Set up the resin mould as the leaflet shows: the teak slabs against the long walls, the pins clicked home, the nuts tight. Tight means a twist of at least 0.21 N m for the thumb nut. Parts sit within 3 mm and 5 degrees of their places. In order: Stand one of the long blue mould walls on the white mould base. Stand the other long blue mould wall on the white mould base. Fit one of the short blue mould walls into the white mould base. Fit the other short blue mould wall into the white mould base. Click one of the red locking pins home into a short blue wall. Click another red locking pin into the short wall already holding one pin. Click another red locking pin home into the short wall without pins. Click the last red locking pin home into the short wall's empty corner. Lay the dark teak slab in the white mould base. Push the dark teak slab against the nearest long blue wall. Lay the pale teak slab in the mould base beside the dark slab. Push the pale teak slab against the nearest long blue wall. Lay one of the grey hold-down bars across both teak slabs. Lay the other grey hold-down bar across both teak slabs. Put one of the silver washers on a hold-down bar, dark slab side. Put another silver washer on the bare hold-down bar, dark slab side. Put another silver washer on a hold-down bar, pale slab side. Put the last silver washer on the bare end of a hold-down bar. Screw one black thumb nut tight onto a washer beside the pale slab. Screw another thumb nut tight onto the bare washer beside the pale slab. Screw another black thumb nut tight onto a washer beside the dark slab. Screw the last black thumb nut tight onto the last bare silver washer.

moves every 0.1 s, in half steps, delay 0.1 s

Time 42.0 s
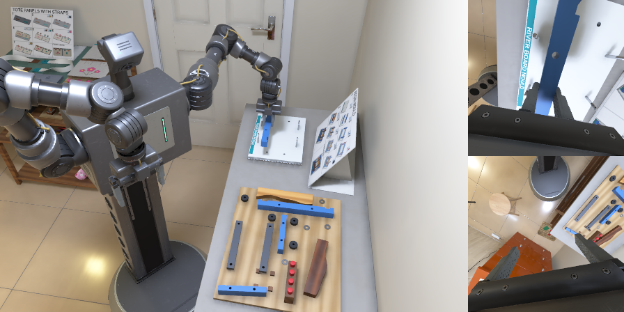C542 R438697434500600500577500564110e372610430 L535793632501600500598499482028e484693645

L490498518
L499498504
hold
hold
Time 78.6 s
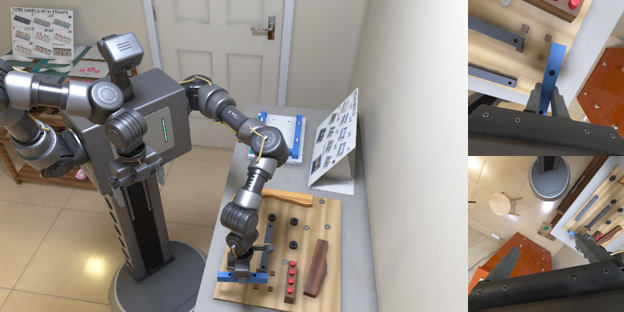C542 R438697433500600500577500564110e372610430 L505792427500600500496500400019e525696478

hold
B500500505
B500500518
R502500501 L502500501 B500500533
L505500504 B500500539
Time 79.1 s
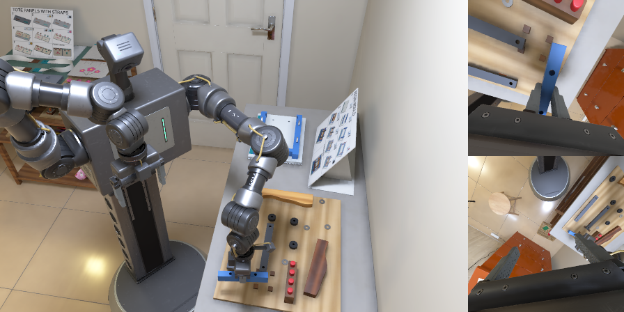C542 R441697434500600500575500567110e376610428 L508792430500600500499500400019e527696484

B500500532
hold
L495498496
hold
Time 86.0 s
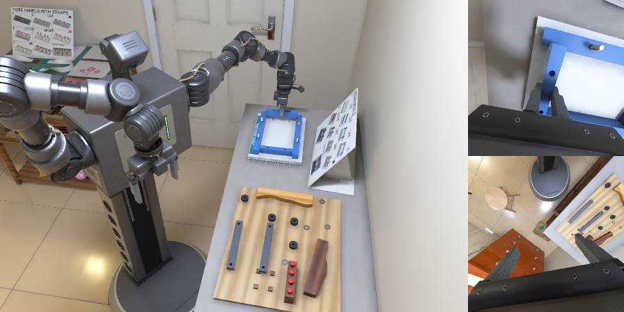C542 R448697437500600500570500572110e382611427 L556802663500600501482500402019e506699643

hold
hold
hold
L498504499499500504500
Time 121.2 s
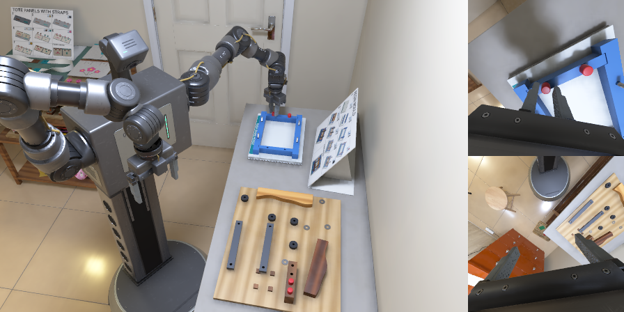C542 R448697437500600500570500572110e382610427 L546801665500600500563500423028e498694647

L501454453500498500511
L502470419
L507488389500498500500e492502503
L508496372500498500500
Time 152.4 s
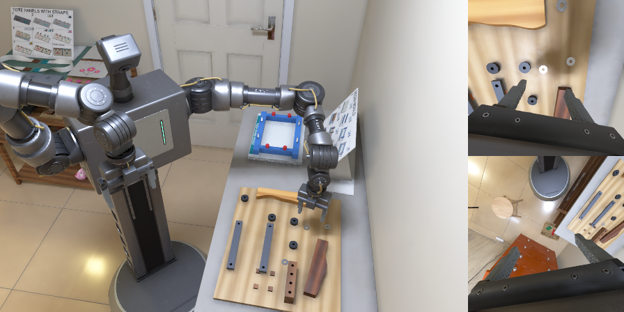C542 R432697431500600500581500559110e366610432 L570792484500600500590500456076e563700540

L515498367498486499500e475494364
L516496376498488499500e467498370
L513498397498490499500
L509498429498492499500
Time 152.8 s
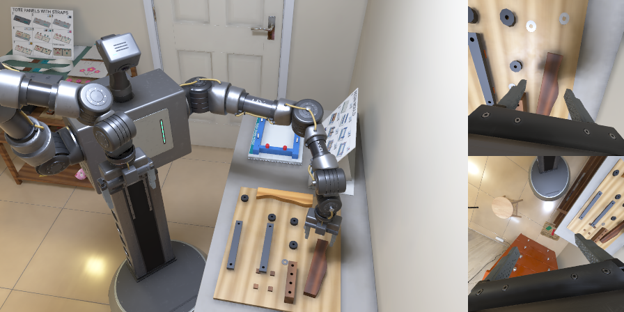C542 R432697431500600500581500559110e366610432 L573791458500600500593500464076e556700512

L506500463
L503500487
hold
L500500503500500500500
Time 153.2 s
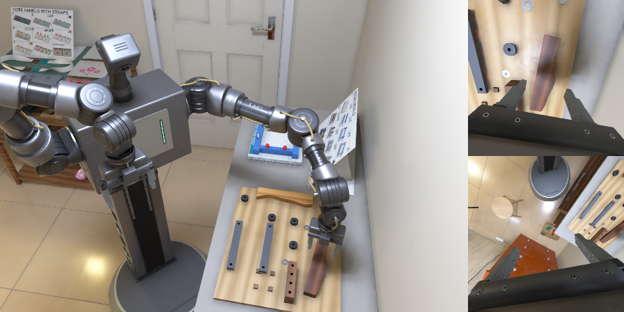C542 R432697431500600500581500559110e366610432 L573791453500600500594500466076e554700507

hold
hold
L500520500500500500494
L500540500
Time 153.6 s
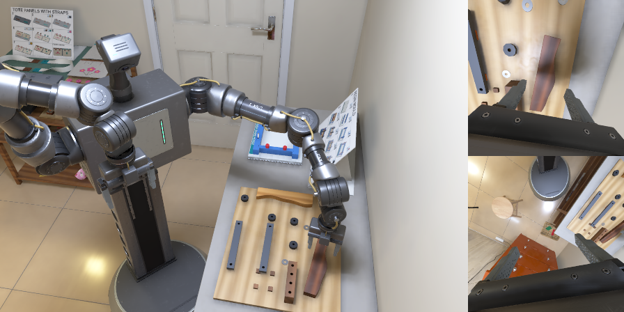C542 R432697431500600500581500559110e366610432 L573793453500600500594500466076e554701507

L500558500
L501564498
L500564500
L500556500
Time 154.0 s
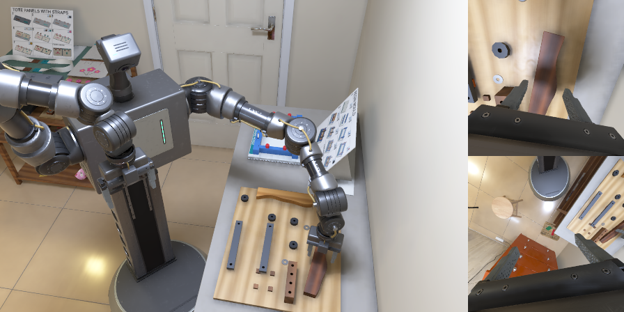C542 R432697431500600500581500559110e366610432 L574805453500600500594500466070e551710504

L499544502
L500528500
L500514500
hold
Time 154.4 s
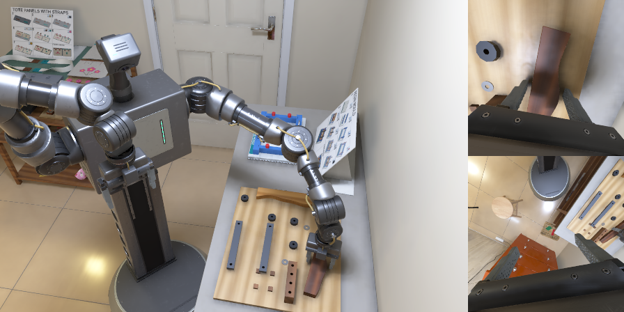C542 R432697431500600500581500559110e366610432 L573812454500600500594500466070e549714502

hold
L500498500500500500474
hold
hold
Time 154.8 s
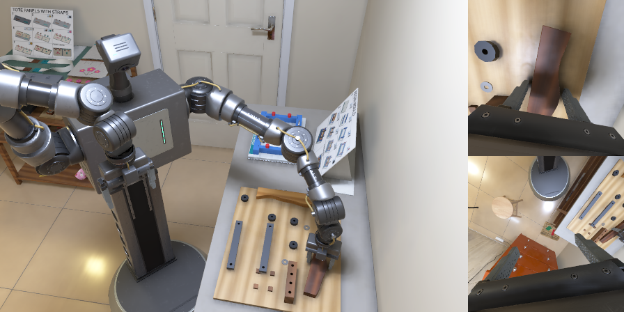C542 R432697431500600500581500559110e366610432 L574812454500600500594500466055e549714502

hold
L498498499
L498488499
L500470500
L500444500
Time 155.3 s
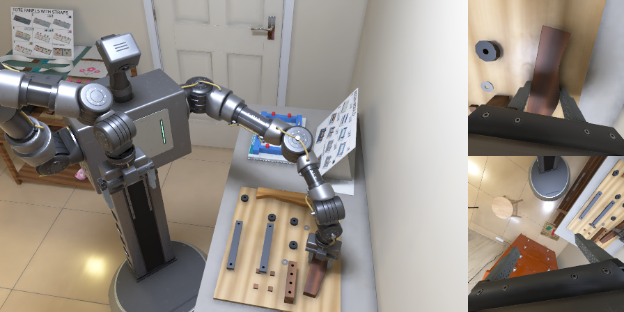C542 R432697431500600500581500559110e366610432 L573811453500600500594500466055e550713503

L500422500
L500418500
L499428502e512450511
L499454502
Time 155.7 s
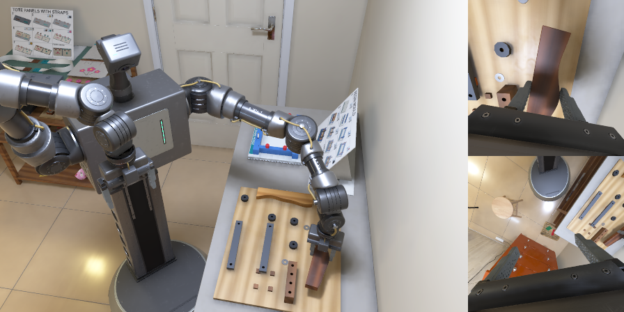C542 R432697431500600500581500559110e366610432 L574796453500600500594500466055e553703506

L500476500
L500492500
hold
hold
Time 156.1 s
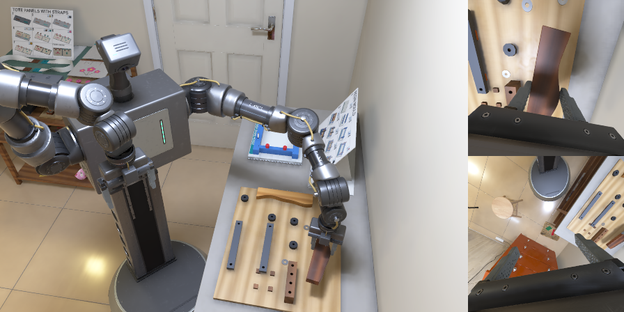C542 R432697431500600500581500559110e366610432 L574791453500600500594500466055e554700507

hold
L497498516
L495498536
L496498571
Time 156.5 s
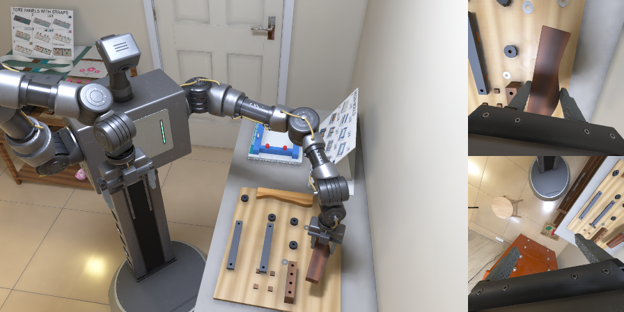C542 R432697431500600500581500559110e366610432 L573791458500600500594500466055e555700511

L493498603
L492498628
L489498637
L488500638e517490632
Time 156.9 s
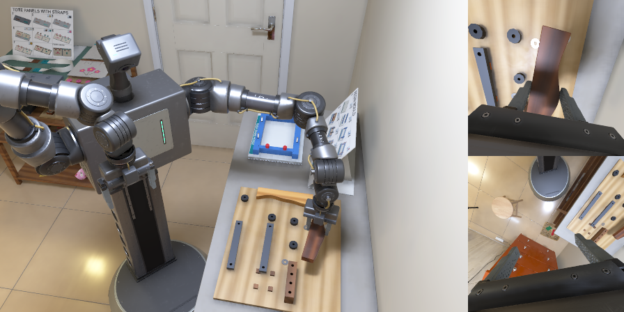C542 R432697431500600500581500559110e366610432 L571791481500600499594499466055e562700537

L488500638
L488498638
L489498637
L491500638
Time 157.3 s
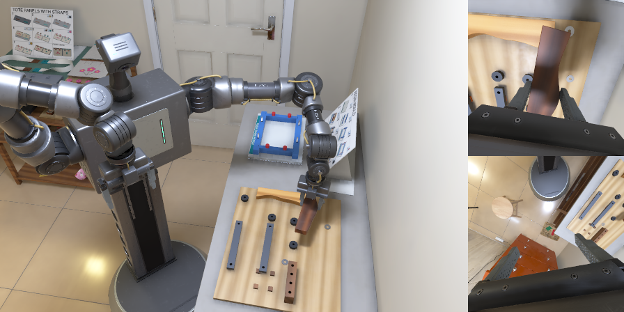C542 R432697431500600500581500559110e366610432 L569791510500600500594500466055e562698565

L490500640
L488498638
L489498637
L489500637
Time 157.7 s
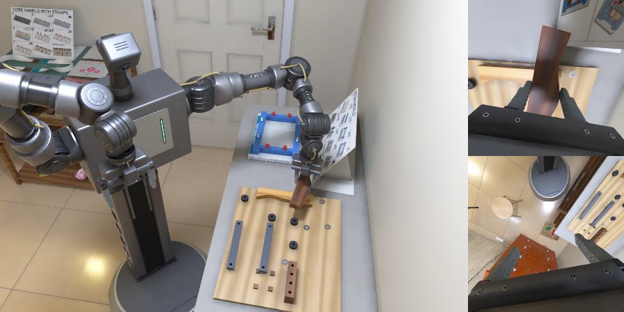C542 R432697431500600500581500559110e366610432 L567791539500600500594500466055e552698593

L489500628e431502607
L492498607e436504585
L493498581e452502561
L497498546e472498532
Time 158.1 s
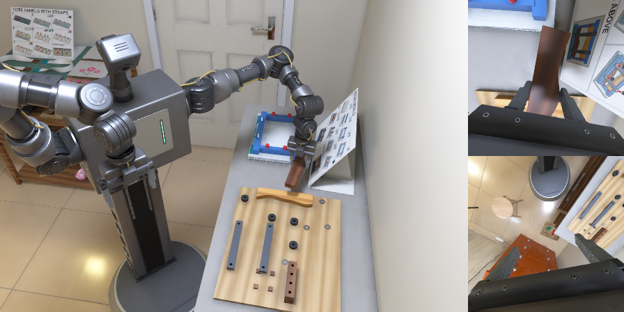C542 R432697431500600500581500559110e365610432 L565791562500600499594500466055e539699611

L499500520e489500512
Le499500502
hold
hold
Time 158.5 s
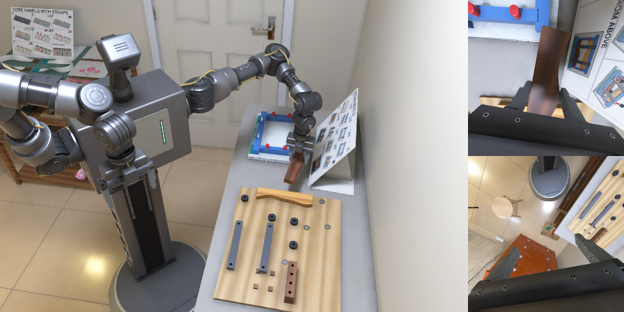C542 R432697431500600500581500559110e366610432 L565791564500600500594500466055e538698613

hold
B500500505
B500500519
L499498502 B500500537
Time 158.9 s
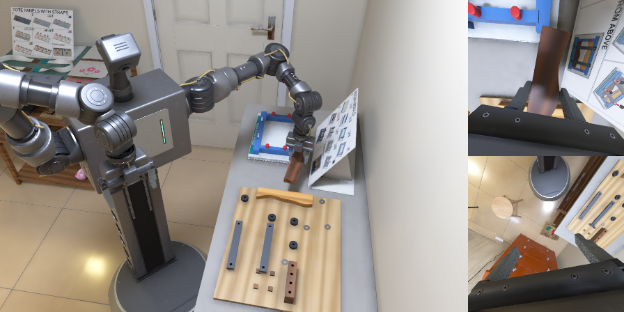C542 R434697432500600500580500560110e367610431 L564791567500600500595500468055e536698615

B500500549
R503498505 L500500506 B500500551
B500500544
R498500499 B500500526
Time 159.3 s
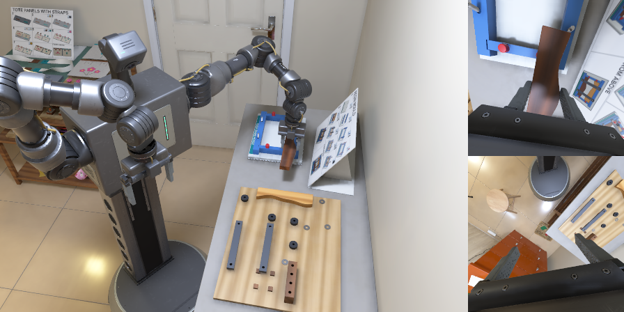C542 R447697437500600500570500571110e381610427 L556791590500600500598500482055e521698633

hold
L499496492
hold
L500500500500502500500
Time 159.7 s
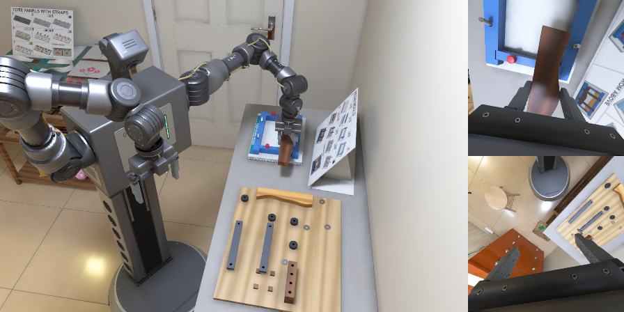C542 R448697437500600500569500572110e383610427 L555791591500600500599500483055e520698635

L500500503
hold
R497500500
hold
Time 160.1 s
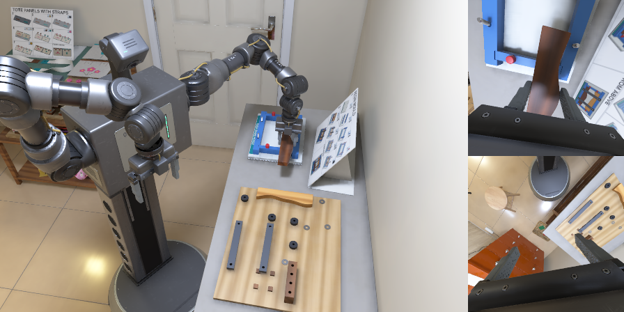C542 R448697438500600500569500572110e382610427 L555791592500600500598500482055e520698635

hold
hold
L495500517
L490500536
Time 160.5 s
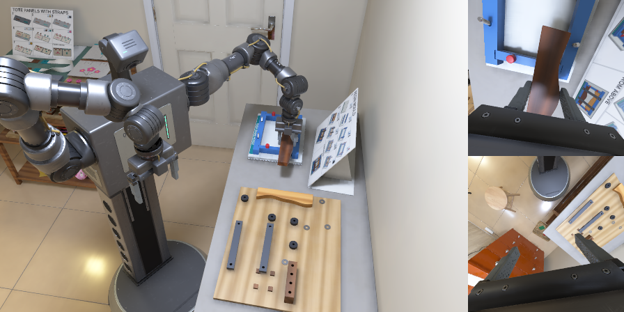C542 R448697437500600500569500572110e382610426 L555791593500600500598500482055e519698635

L480498568
L472498595
L467500620e418474545
L466500630e418472542
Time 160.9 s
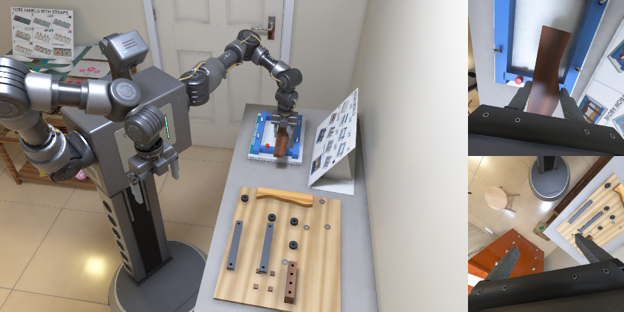C542 R448697437500600500569500572110e382610426 L550791611500600500598500482055e506696643

L466500627e423480534
L469506614e435490526
L477518584
L486526552
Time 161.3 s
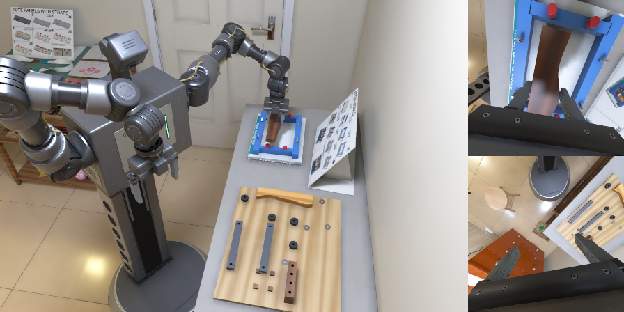C542 R448697438500600500569500572110e382611427 L544793634500600499598500482055e493693649

L493524523
L499516507
L500506500
L498502499
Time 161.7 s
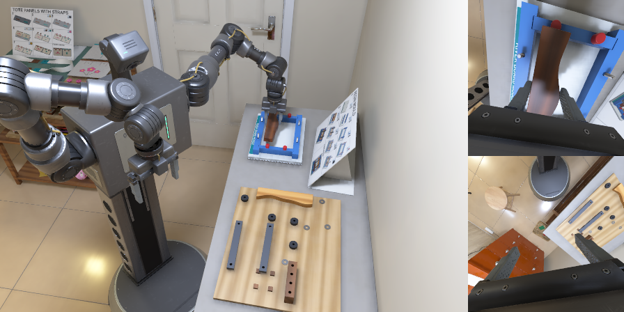C542 R448697437500600500569500572110e382610427 L543797638500600500598500482055e493694649

hold
hold
L500504497
L500512497
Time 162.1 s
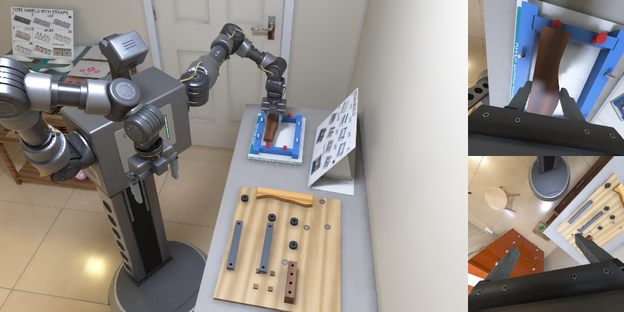C542 R448697438500600500569500572110e382610427 L543798638500600500598500482055e493694649

L498520499
L500522500
L500520500
L500514500
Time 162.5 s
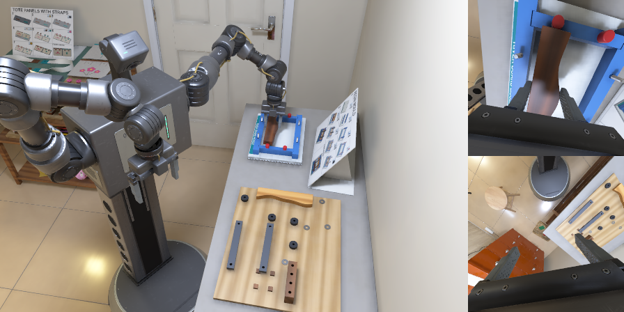C542 R448697438500600500569500572110e382610427 L543802637500600500598500482055e495696648

L498512499
L498508499
L500506500
L500502500
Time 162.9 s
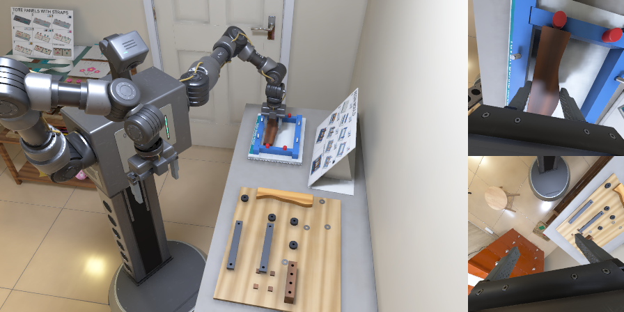C542 R448697437500600500569500572110e382610427 L543805637500600500598500482055e496697648

hold
hold
L500508500
L500518500
L500524500e503518497
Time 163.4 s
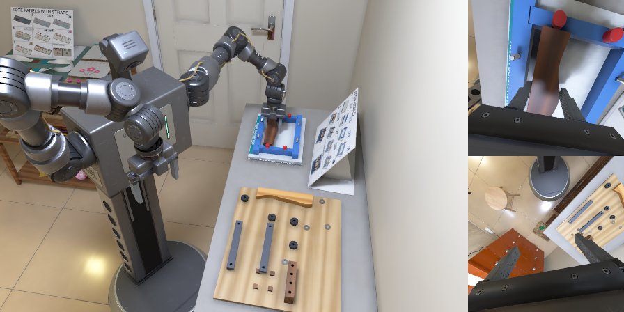C542 R448697437500600500569500572110e382610427 L543806637500600500598500482055e497698647

L500524500e504520498
L498516499e504512498
L498508499500500500510e501502498
L498502499500500500504
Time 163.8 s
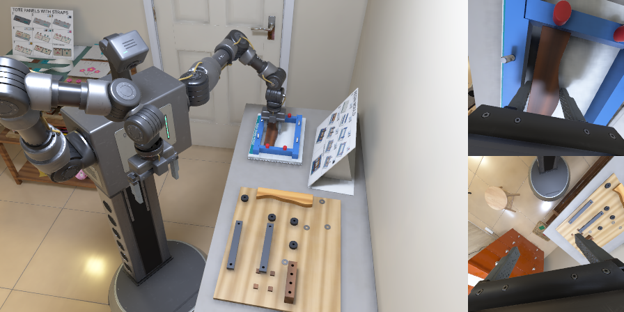C542 R448697438500600500569500572110e382610426 L543810637500600500598500482055e497700647

hold
hold
hold
hold
